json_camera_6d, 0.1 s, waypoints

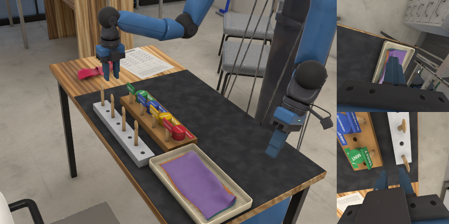R -214 -136 1330, -5 83 55, -84 26 -47, 28. L 279 107 951, -35 90 27, -65 -3 -76, 0. Base. Camera 790, 6 -83 -56
{"right": {"position": [-0.214, -0.136, 1.330], "rotation": [0.533, 0.493, -0.688, -0.844, 0.258, -0.470], "gripper": 0.028}, "left": {"position": [0.279, 0.107, 0.951], "rotation": [0.670, 0.442, -0.596, -0.654, -0.029, -0.756], "gripper": 0.000}, "base": [0.000, 0.000, 0.000]}

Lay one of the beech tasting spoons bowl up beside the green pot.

{"right": {"position": [-0.244, -0.129, 1.316], "rotation": [0.525, 0.499, -0.689, -0.849, 0.249, -0.466], "gripper": 0.028}, "left": {"position": [0.280, 0.106, 0.951], "rotation": [0.670, 0.443, -0.596, -0.655, -0.027, -0.755], "gripper": 0.000}, "base": [0.000, 0.000, -0.001]}
